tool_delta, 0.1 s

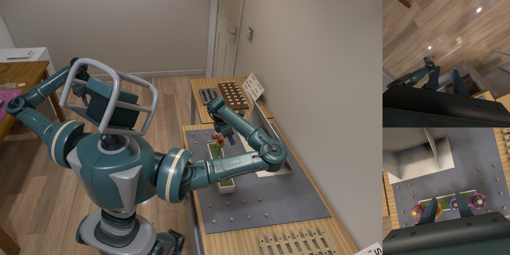R 194 764 834, 40 91 6, 15 0 -99, 44. L -499 723 1039, 0 100 0, 64 0 77, 30. Base. Camera 1000, 1 64 77, 100 -2 0

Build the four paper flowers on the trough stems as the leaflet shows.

R527545497499500500500 L500500500 B500500500
